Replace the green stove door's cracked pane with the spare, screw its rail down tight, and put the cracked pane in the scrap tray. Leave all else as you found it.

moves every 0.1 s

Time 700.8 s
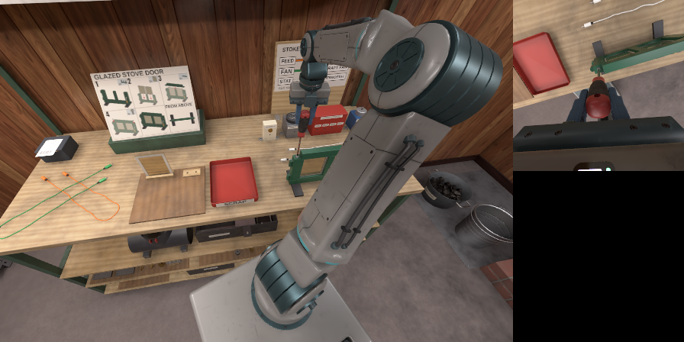C550 R539606397500600500600500497031e550527312 E472550

R501493500501519501500
R499495500501544500500
R499499501500557499500
R500500501500559499500
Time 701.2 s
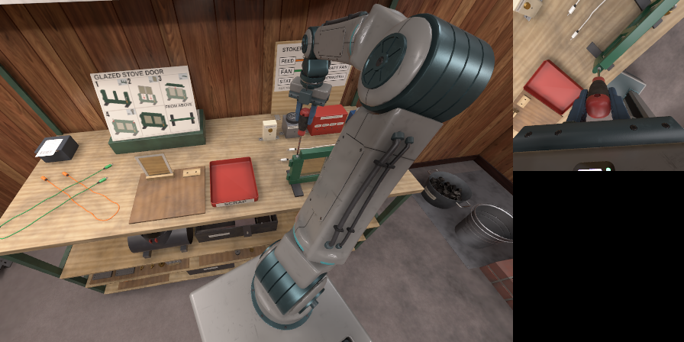C550 R540605397500600500581500441031e546526312 E472550

R501500501500559500500
R500499500501559500500
R500500501500560500500
R500500501500560500500
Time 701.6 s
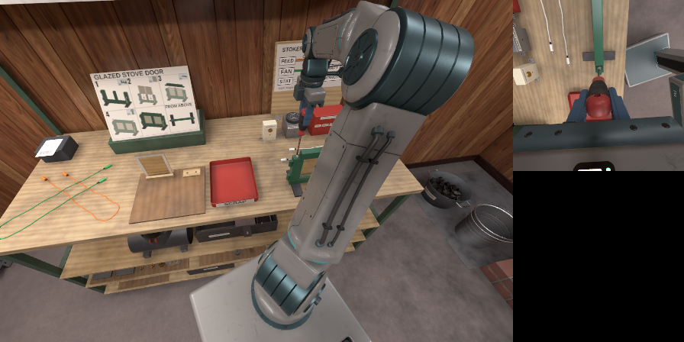C550 R540605398500600500510500401031e540524312 E472550

R501500501500560500500
R501499500500559499500
R501500500500559499500
R501500500500559499500
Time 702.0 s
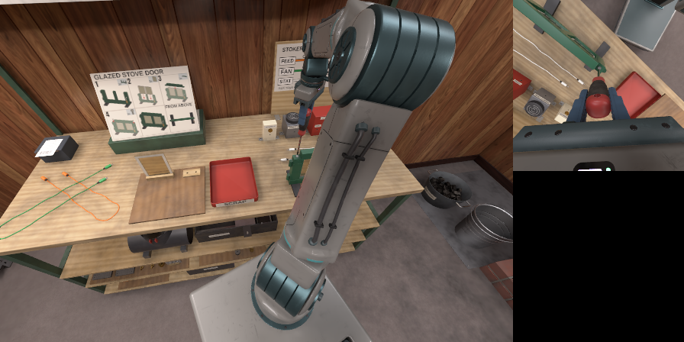C550 R540605398500600500434500425031e536523313 E472550

R501500499501560500500e495499500
R501499499501560500500
R501500499500560500500
R500500500500560500500
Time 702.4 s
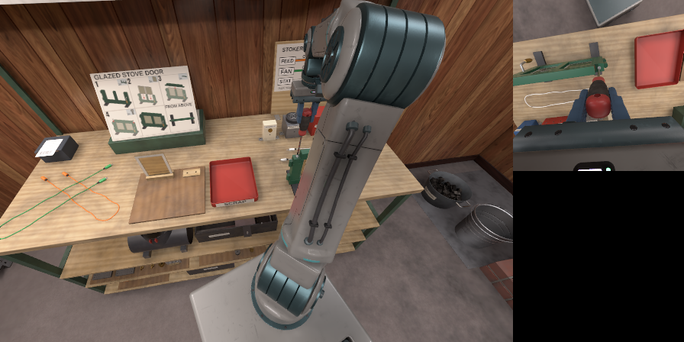C550 R540605398500600500400500500031e533523313 E472550

R500500500500560500500
R500500499501559500500
R500500499500559500500
R499500499500560500500
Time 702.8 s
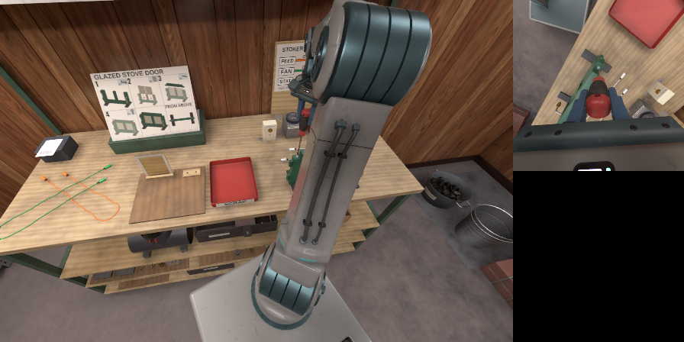C550 R540605398500600500433500574031e530522313 E472550

R499500499500560500500
R500499499500560499500e497500499
R500499499500559499500
R500500500500560500500
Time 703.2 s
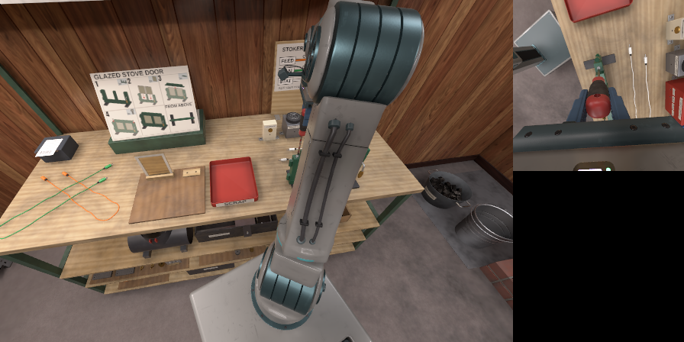C550 R540604397500600500510500600031e528522313 E472550

R499500500501560500500
R498500500501560500500
R499500500500559499500
R499500501500559500500
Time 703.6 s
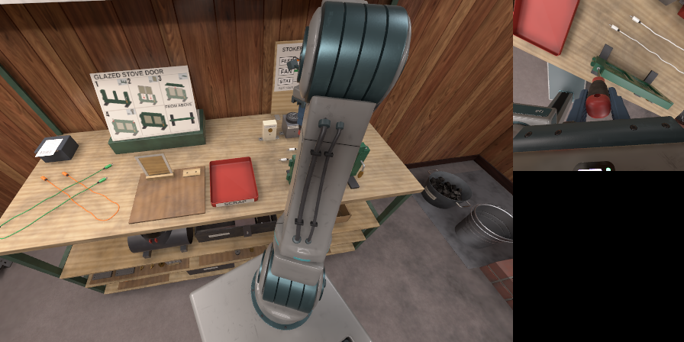C550 R540605397500600500580500559031e526522314 E472550

R499500501500560500500
R500501500500556499500
R500505500500536499500
R500509500500515500500
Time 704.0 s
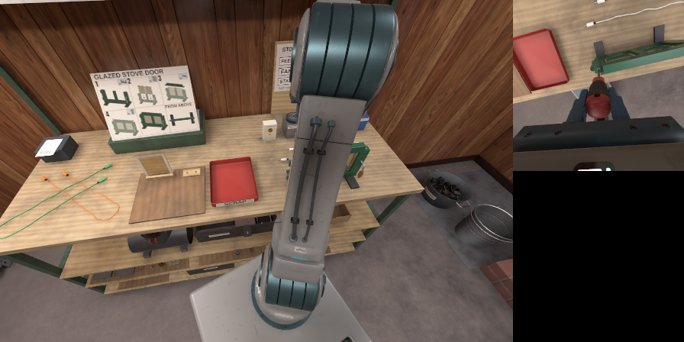C550 R540606398500600500600500500031e524522314 E472550

R500508500
hold
hold
R500505500500476500500
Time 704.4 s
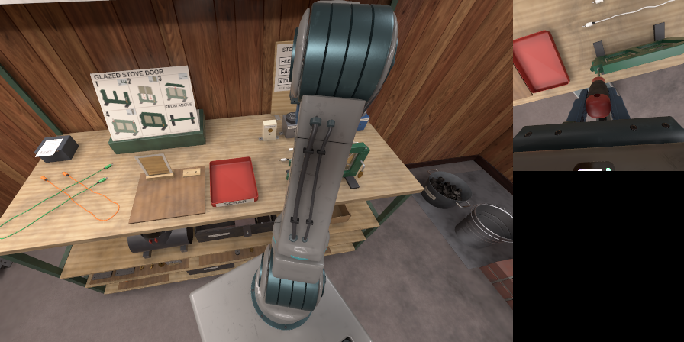C550 R540606398500600500600500501031e524522315 E472550

R500505500500453500500e508500499
R501505500500441500500
R501505501499440501500
R501505501499439500500
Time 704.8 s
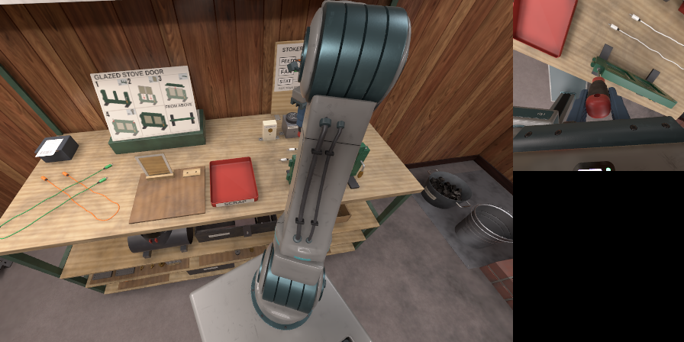C550 R540606398499600500569500572031e526522314 E472550

R501505500500439500500
R501505500500439500500
R502505500500439500500
R502505501500439500500
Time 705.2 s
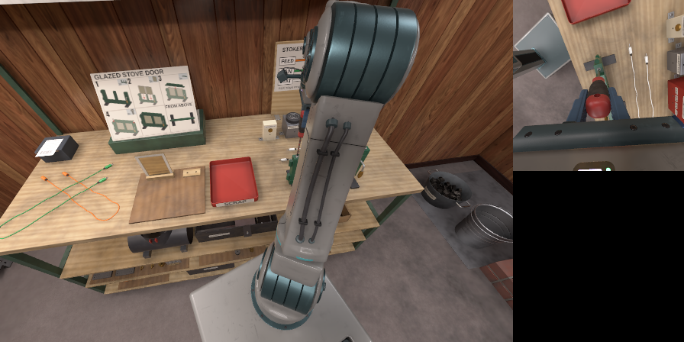C550 R540606397500600500493500600031e528522314 E472550

R502505501500439500500e509501499
R501505502500439500500e510501500
R501505502500439500500e509501500
R501505502501439500500e507501499
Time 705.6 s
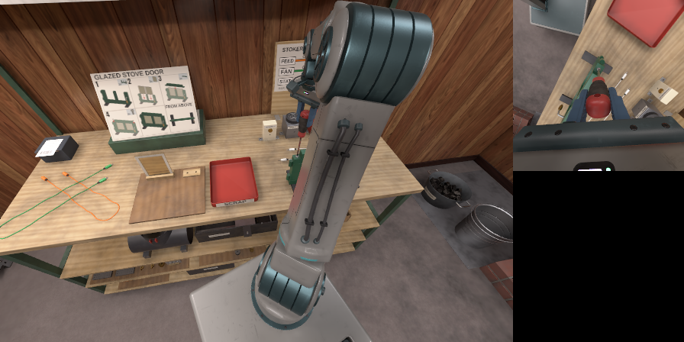C550 R540606398499600499421500561031e531523314 E472550

R500505501501439500500e507501499
R500505502501439500500
R500505502501439500500
R500505502500439500500
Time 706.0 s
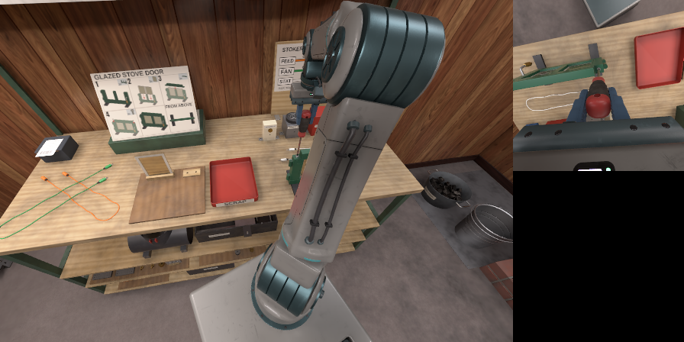C550 R540606398500600500402500483031e534523314 E472550

R500505502501439501500
R500505502501439501500
R500505501501439501500e512502498
R499505501501439500500
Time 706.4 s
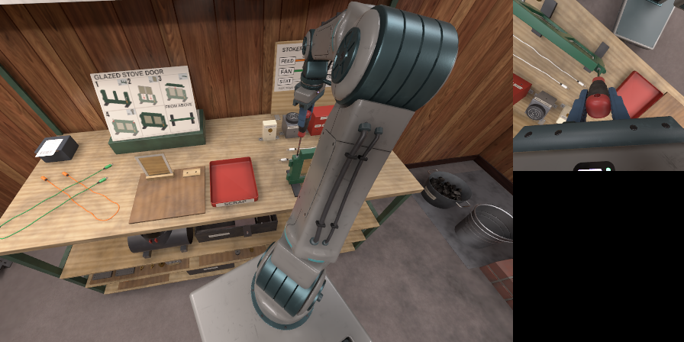C550 R540606398500600500447500415031e537524313 E472550

R499505501500438501500
R499505501500438501500
R499505501500439501500
R499505500500439501500
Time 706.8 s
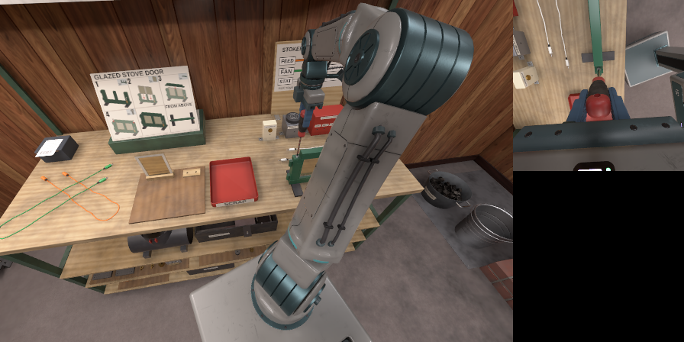C550 R540606398500600500528500404031e541524313 E472550

R499505500500439501500e517504499
R500505500500439501500e519505499
R500505500500439501500e519506499
R500505500500439501500e519507500
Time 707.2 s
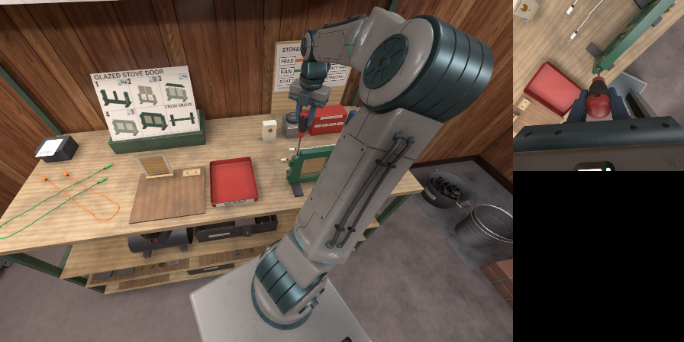C550 R540606398500600500590500457031e547526312 E472550

R500504500500443501500e523509500
R500499500500462501500e521508500
R501494500500487501500
R500493500500519500500
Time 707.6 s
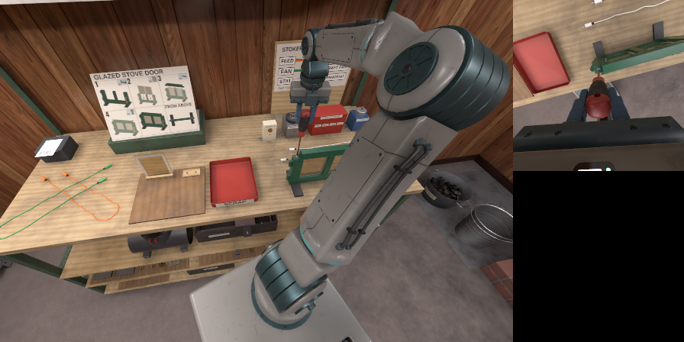C550 R540605397500600500600500495031e553529312 E472550

R499495500500544500500e487494499
R499499501500557500500e480493500
R501500501501560500500
R500499501501560499500
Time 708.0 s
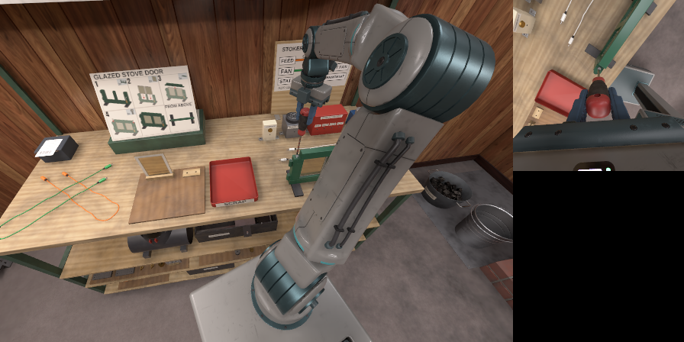C550 R540604397499600501567501426031e546526311 E472550

R500499500500559499500
R501500501500559500500
R501500501500560500500
R500499500500560499500
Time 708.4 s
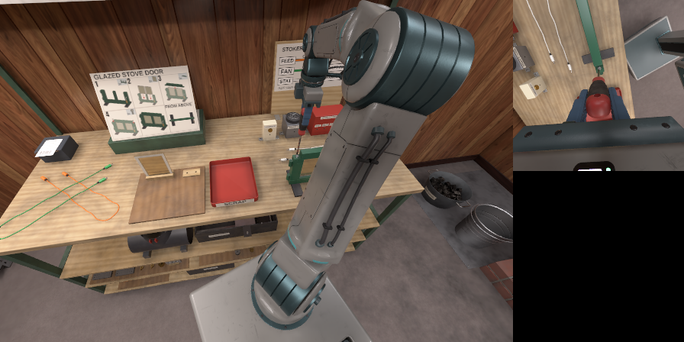C550 R540604398500600500489500401031e540524312 E472550

R500499500500559499500
R501500500500559500500e493498500
R501500499501560500500
R501500499500560500500
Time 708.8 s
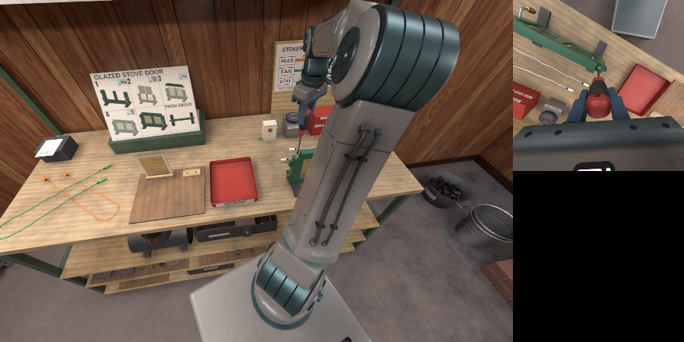C550 R540604398500600500419500441031e536523312 E472550

R500500500500560500500
R500500500500560500500
R501500500500559499500
R500500499500559499500
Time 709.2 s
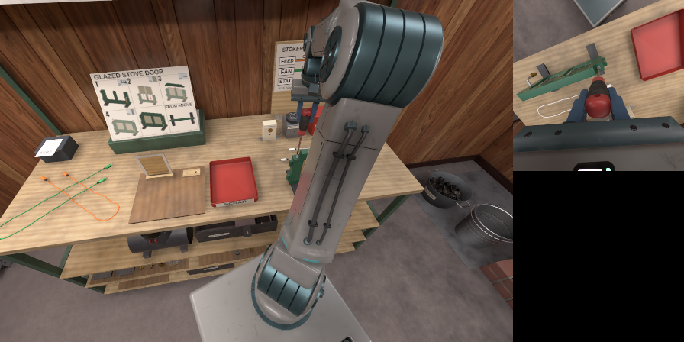C550 R540604398500600500402500520031e533523313 E472550

R500500499501560500500e496499500
R500500499501560500500
R501499499500560500500
R499500500500559500500
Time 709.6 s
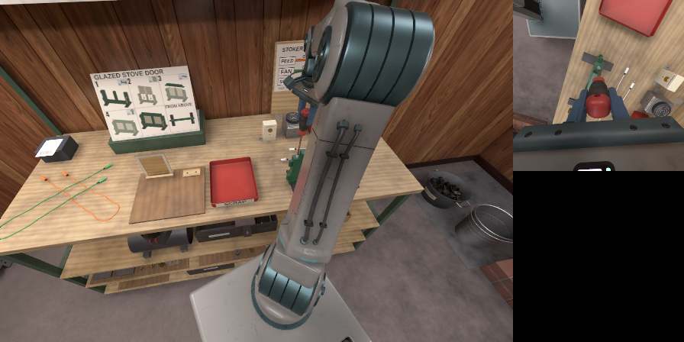C550 R540604397500600500450500586031e531522313 E472550

R499500500500559500500
R499500500501560499500
R500500500500560499500
R499500500500560500500
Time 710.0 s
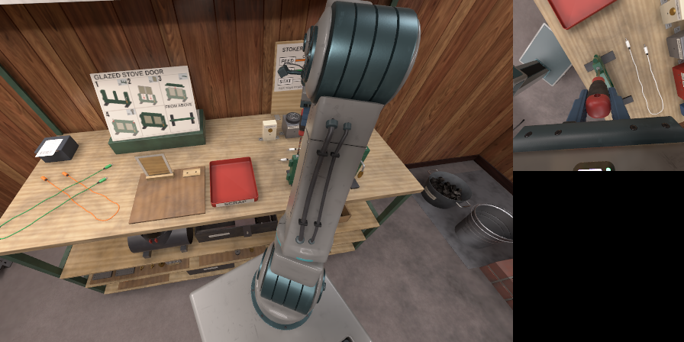C550 R540605398500600500530500595031e528522313 E472550

R499500500500560500500e498500500
R500499500501560499500
R500500500501559499500
R499500500500559500500
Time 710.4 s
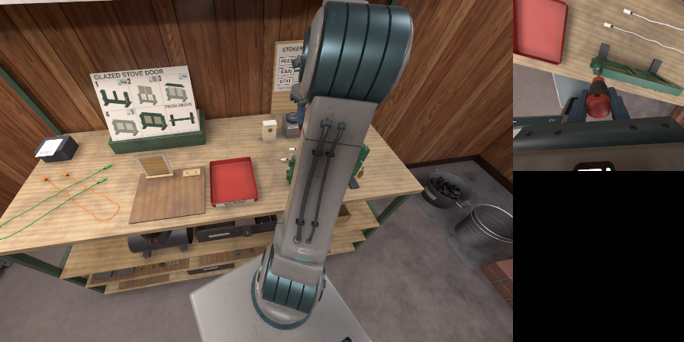C550 R540605398500600501591500541031e526522313 E472550

R499501500500556500500
R500505500500537500500
R500509500
R500508500
